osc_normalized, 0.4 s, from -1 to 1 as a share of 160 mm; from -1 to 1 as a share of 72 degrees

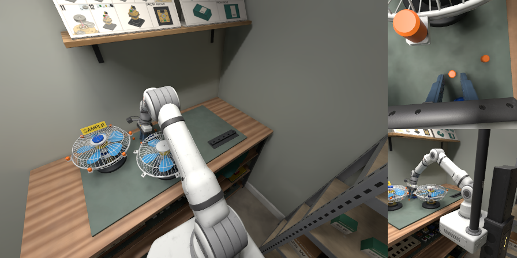R 706 95 46, -5 34 -94, 99 16 0, 30. Base. Camera -2 111 707, 66 -35 -67, -47 -88 0

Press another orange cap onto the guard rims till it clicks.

[-0.007, 0.026, -0.088, 0.000, 0.000, 0.000, 0.45, 0.000, 0.000, 0.000]
